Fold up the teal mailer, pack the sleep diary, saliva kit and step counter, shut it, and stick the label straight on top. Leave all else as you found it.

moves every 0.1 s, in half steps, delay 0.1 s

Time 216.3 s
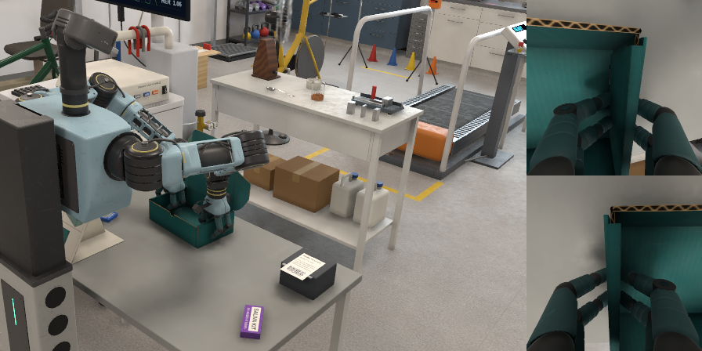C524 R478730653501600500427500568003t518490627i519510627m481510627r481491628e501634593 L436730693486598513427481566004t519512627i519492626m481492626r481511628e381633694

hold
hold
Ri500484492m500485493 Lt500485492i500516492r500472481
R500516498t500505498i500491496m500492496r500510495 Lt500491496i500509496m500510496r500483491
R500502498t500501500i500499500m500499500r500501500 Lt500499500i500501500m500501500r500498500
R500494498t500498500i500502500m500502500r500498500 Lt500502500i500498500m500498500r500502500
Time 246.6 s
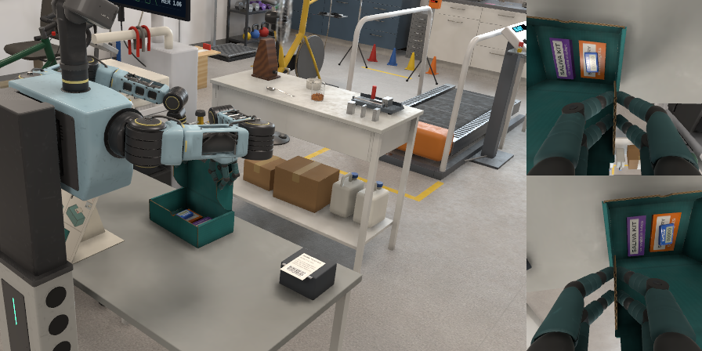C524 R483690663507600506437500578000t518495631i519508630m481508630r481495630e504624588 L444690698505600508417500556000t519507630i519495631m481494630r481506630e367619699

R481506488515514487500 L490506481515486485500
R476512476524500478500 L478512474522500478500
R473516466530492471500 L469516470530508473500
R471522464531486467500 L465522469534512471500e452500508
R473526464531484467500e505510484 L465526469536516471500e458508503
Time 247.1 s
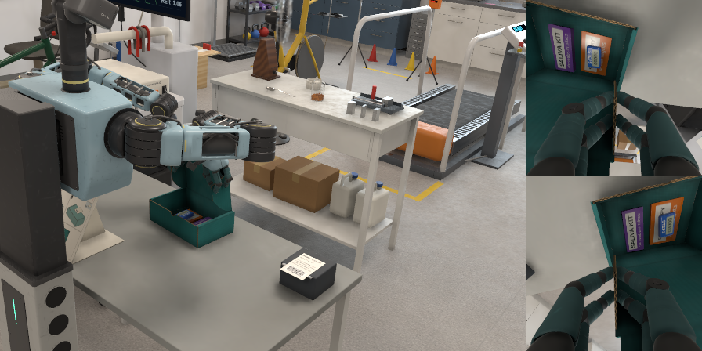C524 R478694658525594525438496578000t518495631i519508630m481508630r481495630e506625583 L440693693522594527417504555000t519507630i519495631m481494630r481506630e359619700

R475530466529484467500e503516486 L468528473536516475500
R477530468525484468500 L472528474534516477500
R482528471522486470500 L476526478530514479500
R484526477520488474500 L480524482527512482500
R489522483516492479500 L485520485523510486500
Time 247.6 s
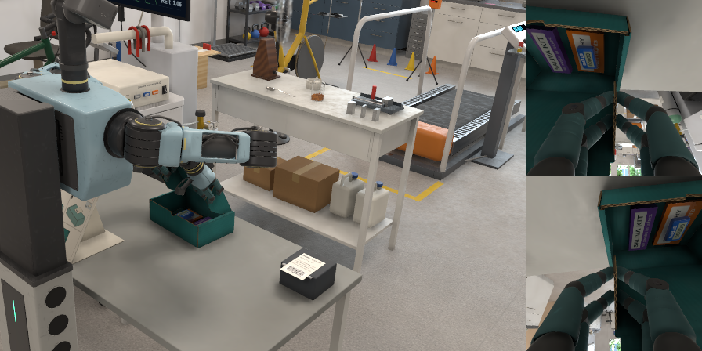C524 R475699653540581543430497571000t518495631i519508631m481508630r481495630e506629581 L435699689539582543423503564000t519507630i519495631m481494630r481506630e353623700

R489518487513494483500 L487516489519506488500
R493510491507496489500 L493508493513504493500
R496506494503498494500
hold
Li500533476m500532477r500468477
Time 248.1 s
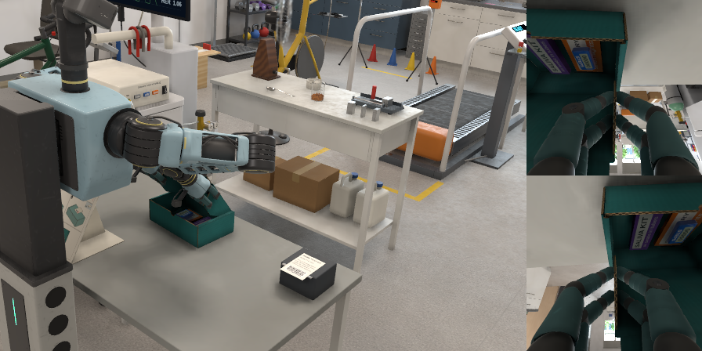C524 R474701651544575549428498569000t518495631i519508631m481508630r481495630e506631581 L433701688544575549425501567000t519507630i519495631m481494630r481506630e352626700

R500500500
Lt500482490i500526483m500525484r500475484
Lt500494498i500510496m500509496r500491496
Lt500501500i500499500m500499500r500501500
Lt500503500i500497500m500497500r500503500
L500498500500500500500t500505500i500495500m500495500r500504500
Lt500517499i500481499m500482499r500517499
Lt500531498i500471499m500472500r500532498
Lt500540498i500463500m500464500r500538499
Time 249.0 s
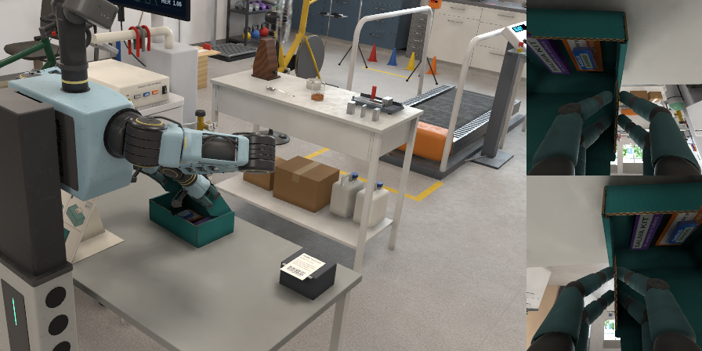C524 R474701651544575548427499569000t518495631i519508631m481508630r481495630e506631581 L434701688544575548426501567029t519524631i519479631m481479631r481522631e352626700

Lt500526500r500527500
Ri500467476r500529479 Lt500512500
Lt500501501m500492500
hold
hold
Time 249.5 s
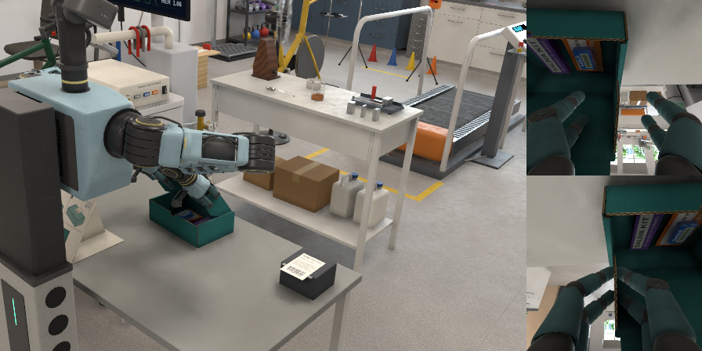C524 R474701651544575548427499569000t518495631i519508630m481508630r481495630e506631581 L434701688544575549425501567081t519549631i519452631m481451631r481548631e352626700

Lt500499500
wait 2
L498496498
L489482491500504504500
L481464484500506506500
L474452478500506506500
L470452480502510506500
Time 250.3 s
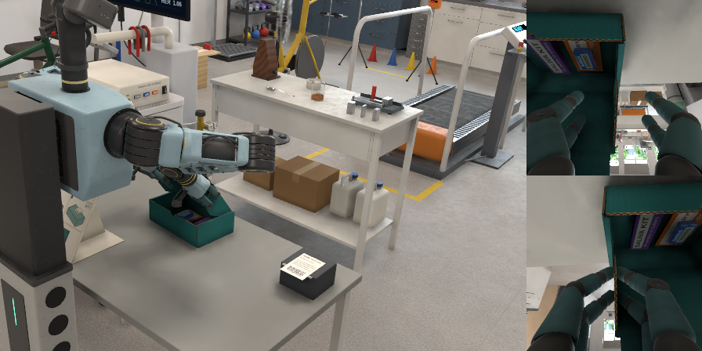C524 R474701651544575548427499569000t518495631i519507630m481508630r481495630e506631581 L431696686544576547427499569081t519548631i519452631m481451631r481548631e349624700

L457462510503526516500
L445472543504546526500
L439474561503560532500
L445470559503566534500e387468467
L463456535503568536500e428472474
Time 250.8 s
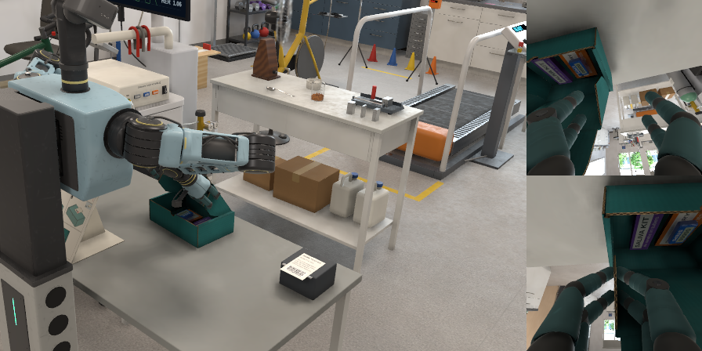C524 R474701651544575548427499569000t518495631i519507630m481508630r481495630e506631581 L421690692543582537450488586081t519548631i519452631m481451631r481548631e329616696

L483444509503568536500
L502430482503568536500
L515422465505568538500
L524418452505570538500
L532424445505570538500
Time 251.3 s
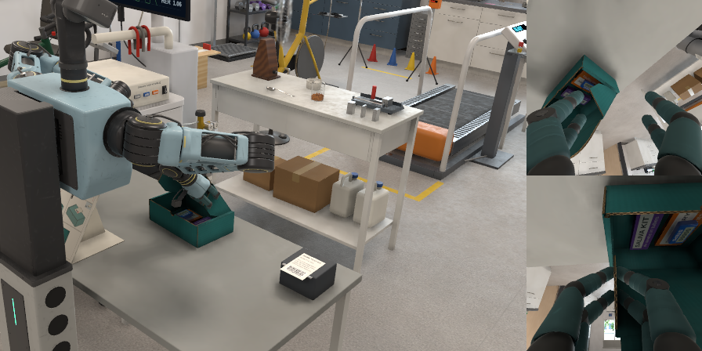C524 R474701651545575548427499569000t518495631i519507630m481508630r481495630e506631582 L420675691533593518507479597081t519548631i519452631m481451631r481549631e329607695

L549442434503566536500e605438511
L570462420503560532500
L585484411502550528500
L593498408502544524500
L590512404502540522500e657486477
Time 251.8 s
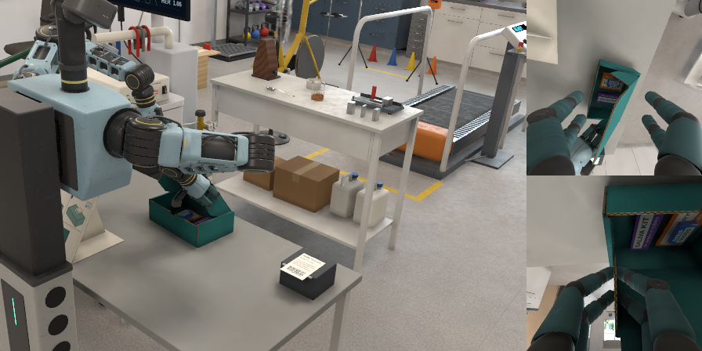C524 R474701651545575548427499569000t518495631i519507630m481508630r481495630e506631582 L434667674515598509552484584081t519548631i519452631m481451631r481549631e356597697

L580520405501538518500e644496466
L550526420501526512500
L515526443500514506500
L493520466
L487514483
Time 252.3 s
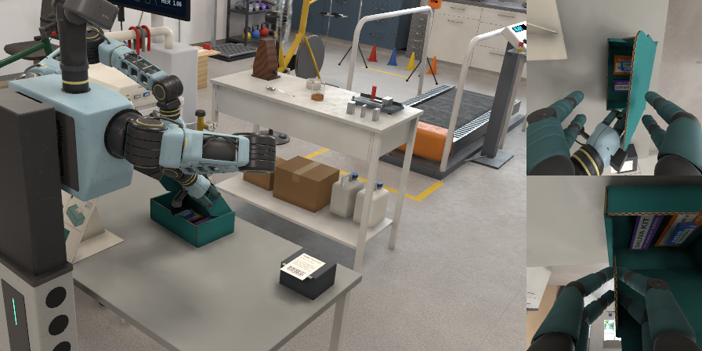C524 R474701651545575548427499569000t518495631i519507630m481508630r481495630e506631581 L444672659507599508567490573081t519548631i519452631m481451631r481549631e376596692

L491508493
hold
hold
hold
hold
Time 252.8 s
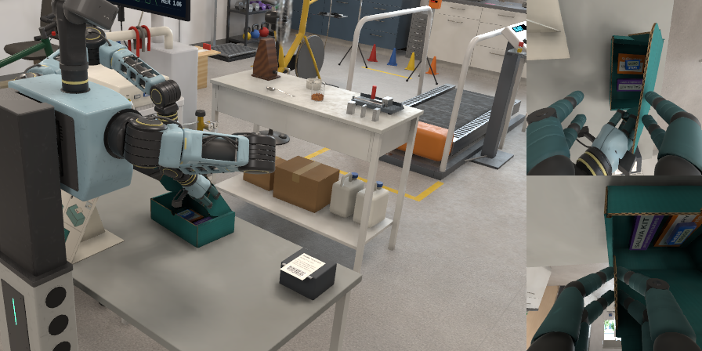C524 R474701651545575548427499569000t518495631i519508630m481508630r481495630e506631581 L443673658507599508567490573081t519548631i519452631m481451631r481549631e376597692

L498498498
Rt500512494i500481490m500482490r500516492 L498500500500502500500
Rt500499500i500499500m500501500r500501500 L496502502500506500500
Rt500498500i500502500m500502500r500498500 L496504502500506500500
Rt500496500i500504500m500504500r500496500
Rt500490500i500509500m500508500r500491500
Rt500489499i500510500m500509500r500489500
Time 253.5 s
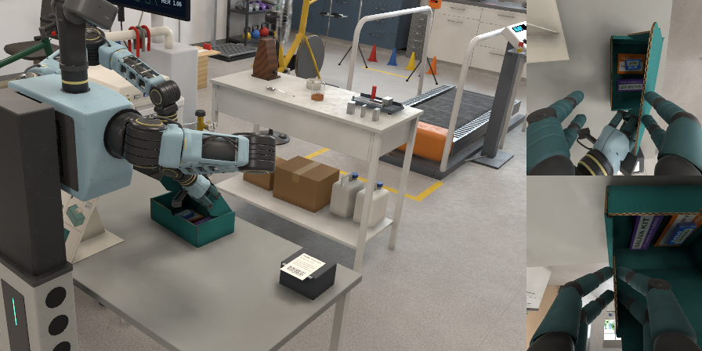C524 R474701651545575548427499569005t518490631i519511631m481512631r481491630e506631581 L443674659507599507569490571081t519549631i519452631m481451631r481549631e376597692

R494490495498500500500i500505500m500505500r500492500
R487472487496500498500t500498500m500501500
R480456480494498499500
R476450474496496498500
R493456464490484497500e514462475
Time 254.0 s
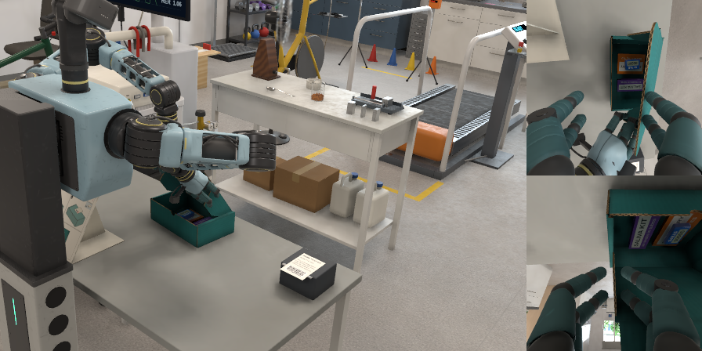C524 R471694648544576547426501567017t518483631i519517631m481517631r481483631e506629581 L443674659507599507569490571081t519549631i519452631m481451631r481549631e376597692

R528466454479464494500
R558476449471448492500 L494504495
R572482454467438493500 L487512485
R568484474465434493500 L474528472
R560486501463434491500 L461546463t500500501
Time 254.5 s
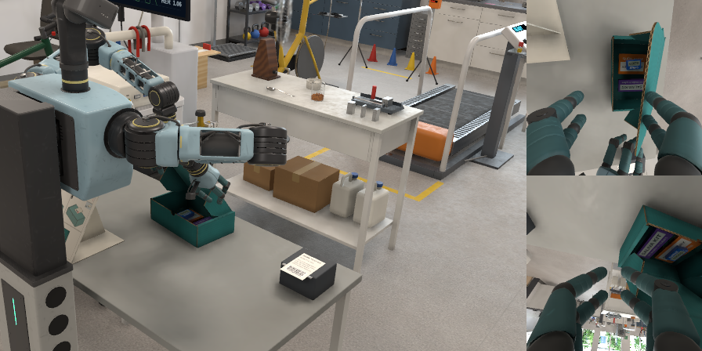C524 R482690640531583545408515536017t518483631i519517631m481517631r481483631e512617561 L441676657507599508569489572081t519549631i519452631m481451631r481549631e376597693

R553488532463434491500 L454564456
R547492556463434491500 L452576454t500499501e520524498
R542494571465432491500e491462563 L454584458r500499500e526530496
R539494579465432491500 L459590461t500498500i500504500m500504500r500495501e530538496
R530498590465434491500 L465590467t500495500i500510501m500510501r500489501e532544495
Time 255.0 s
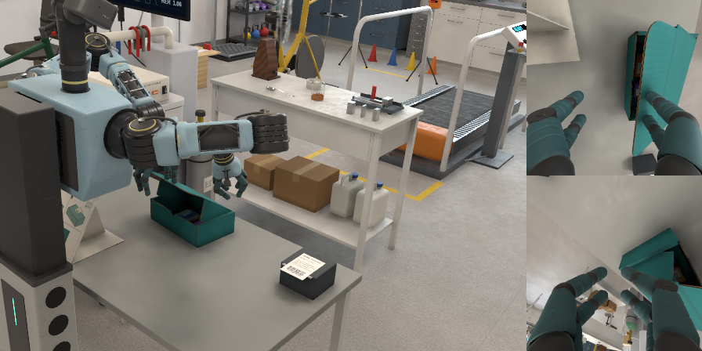C524 R492689650517593533405524482017t518483631i519517631m481517631r481483631e510609567 L432692648507599508569489571081t519549632i519452631m481452631r481549631e380603692

R517504603467436491500 L472592472
R495514613471444492500 L476586480t500494500
R473522615477456494500 L483576485t500498500i500501500m500501500r500497500
R455530614484468495500 L487560491t500501500i500497500m500497500r500501500
R447534613488474497500 L491544493i500495500m500496500r500503500
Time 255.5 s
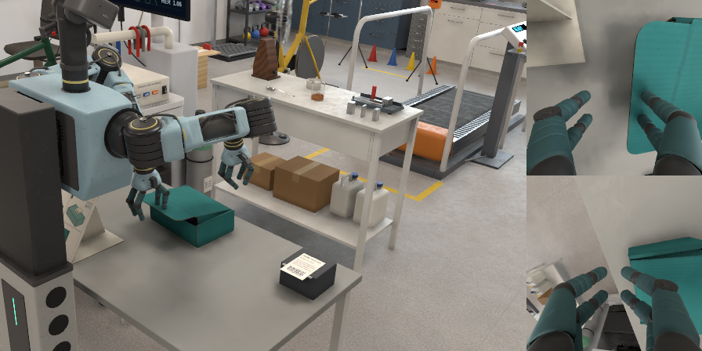C524 R491693677512598517421520441017t518483631i519517631m481517631r481483631e500612594 L428711643507599507569490572069t519544632i519459632m481459632r481543632e386613691

R445540611490476497500 L496528496t500503500m500495500r500503500
R447548607492478497500 L498516498i500496499m500496499
R451566588494482497500 Li500497499r500503499
R461590559496488496500 Lt500502499i500497499m500498499
R472598528 Lm500498500r500503500
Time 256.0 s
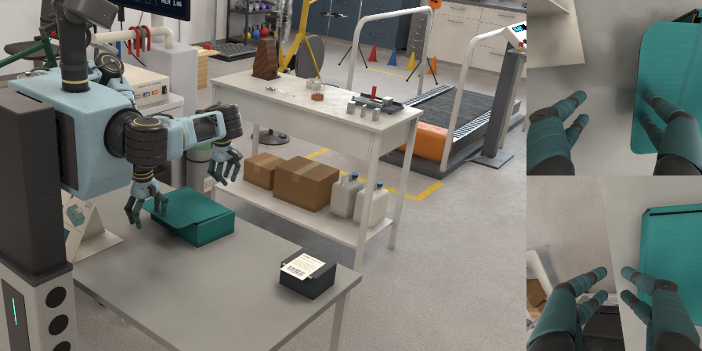C524 R481706696511599512430516430017t518483631i519517631m481517631r481483631e478627615 L427714643507599507569489571077t519547631i519454631m481454631r481546631e387616691

R485586507 Lt500501500
R492562497 Li500499500
R498538494500500498500
R498520494
hold
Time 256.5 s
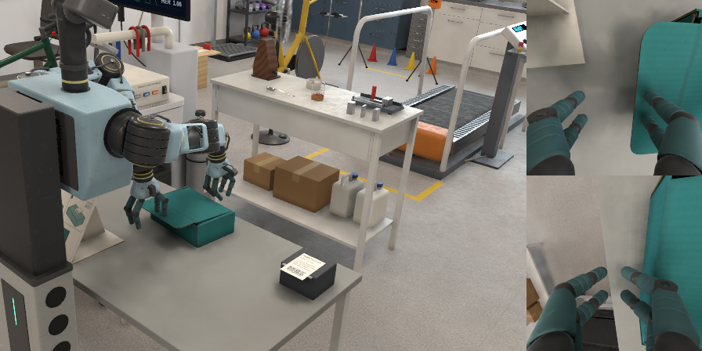C524 R479717697511599512431517430017t518483631i519517631m481517631r481483631e467637618 L427713643507599507569490571078t519548631i519453631m481453631r481547631e387616691

hold
hold
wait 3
R500498494 L500502498
hold
hold
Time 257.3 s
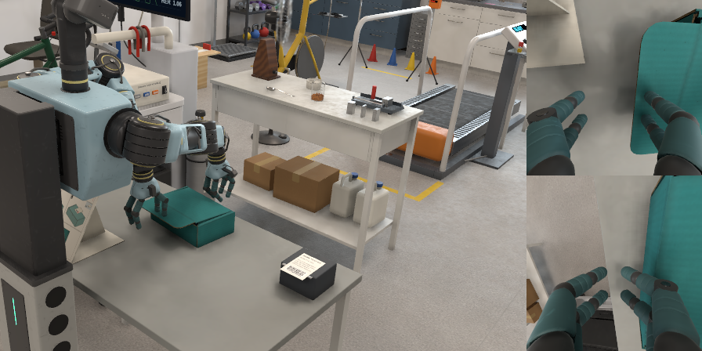C524 R479718697512599512431517430017t518483631i519517631m481517631r481483631e468637618 L427714643507599507569489572078t519548631i519453631m481453631r481547631e387616691

hold
R491496489 L498502498
R483496483e527482492 L496504498
R480498480 L496510496
R484498481 L498518498
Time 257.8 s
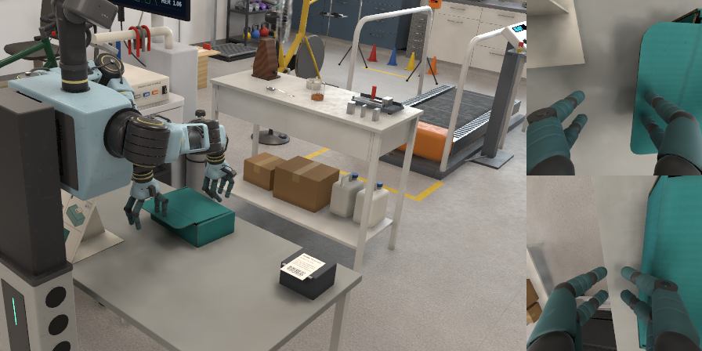C524 R477717695512599512431517430017t518483631i519517631m481517631r481483631e472634617 L427714643507599507569490571079t519548631i519453631m481453631r481548631e387617691

R489498485 L500528500
L504532504
L507534507
Rm500501501r500500501 L509534509
Ri500502501 L511530511t500501500
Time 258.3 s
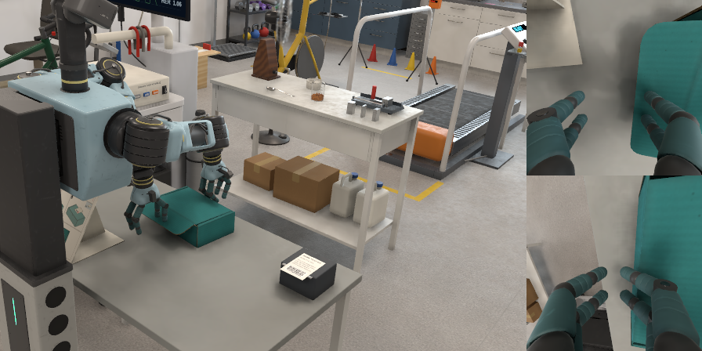C524 R476717693512599512431517430016t518483631i519515631m481516630r481483631e474633616 L428720644508599508569489571078t519547631i519453631m481453631r481547631e388621690

L509526507r500501500
Rm500502501 L493528493
L476530474
Ri500502501 L465522465
Ri500503501 L469506468
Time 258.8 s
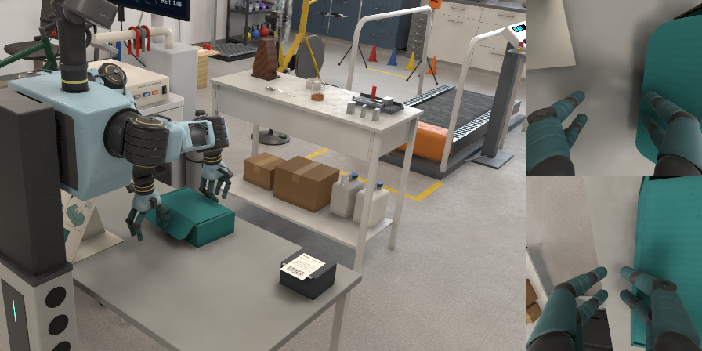C524 R476717693511599512431517430016t518483631i519516631m481516631r481483631e474633616 L427725643508599508569489571079t519548631i519453631m481453631r481547631e389625689

L489492487
Rm500502501 L511482511
L526476526
Rm500503501 L533472533
Ri500505501m500505501 L535466535
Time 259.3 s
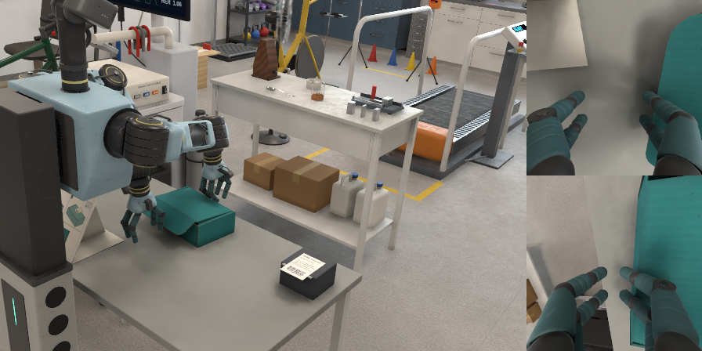C524 R476717694512599512431517430014t518483631i519514630m481514631r481483631e474633616 L427723643507599507569490572075t519544632i519453631m481453631r481543632e389623690

L535462535
Ri500507502m500507501 L533460533e492464505
Ri500508502m500508501 L531462530
L528466528
Ri500508501m500508501 L526470526
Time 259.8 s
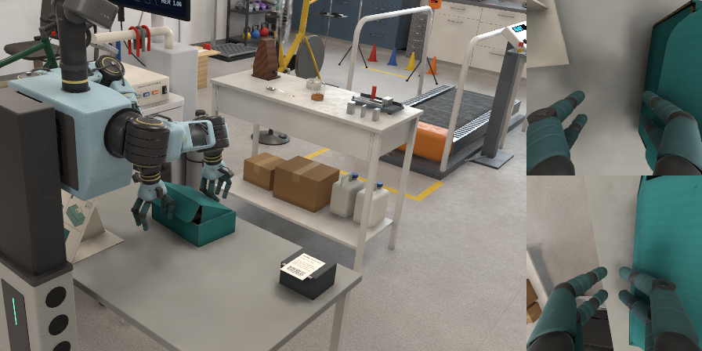C524 R476717694512599512431517430015t518483631i519514631m481515630r481483631e474633616 L433716649507599507569490572076t519545632i519453631m481453631r481544632e387616691

Ri500508502 L524472522
Rm500507501 L518474519
Ri500507502m500507502 L511482511
hold
hold
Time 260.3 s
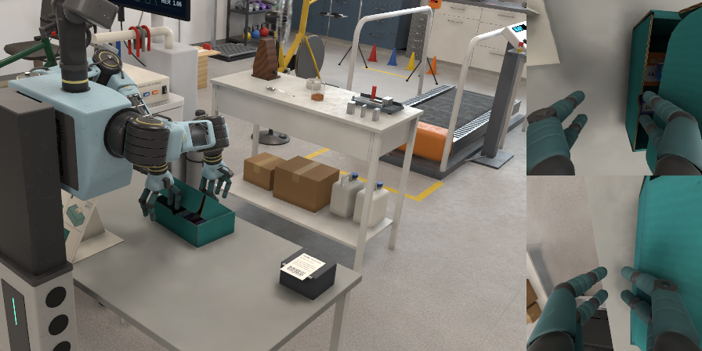C524 R476717694511599512431517430018t518483631i519517631m481517631r481483631e474633616 L437711653507599507569490571076t519546632i519453631m481453631r481545632e386613691

Ri500506501
hold
Rm500505502 L498500496i500499500m500499500
L480504478
L460504459t500504500i500498500m500498500r500504500
Ri500505501 L454486454i500497500m500497500r500504500
